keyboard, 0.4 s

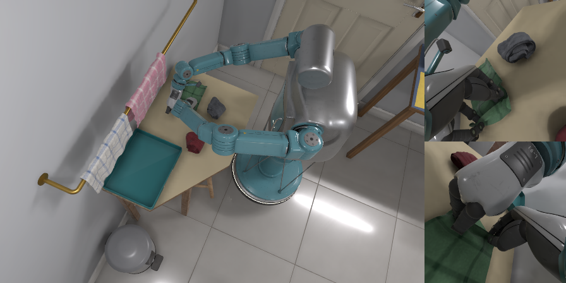R -64 1394 772, -13 99 5, -38 -1 -93, 0, tips 16 41 123, 21 55 125, 5 55 124. L 20 1393 757, -8 100 1, -38 -2 -93, 0, tips 14 -50 124, 23 -48 125, 4 -47 125. Base. Camera 2213, 9 91 40, 100 -10 0

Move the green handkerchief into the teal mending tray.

R> d1 r15 w3 k1 j1 thumb -1 -7 3 index 1 5 2 middle -1 1 1 L> r17 w1 j1 thumb -1 9 3 index 1 -6 3 middle 0 -4 2
